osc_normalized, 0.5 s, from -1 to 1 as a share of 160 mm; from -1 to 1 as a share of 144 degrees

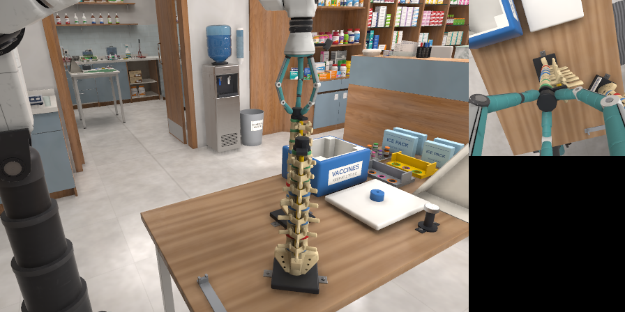R 698 -181 358, 0 0 -100, -72 -69 0, 25, tips 0 -19 199, 17 10 200, -16 9 200. Base. Camera 111 -860 566, 46 81 -36, 87 -50 -3

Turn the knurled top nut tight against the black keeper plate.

[0.004, 0.001, 0.000, 0.000, 0.000, 0.216, 0.64, 0.000, -0.046, 0.007, 0.070, 0.022, 0.013, -0.053, 0.031, 0.013, 0.000, 0.000, 0.000]
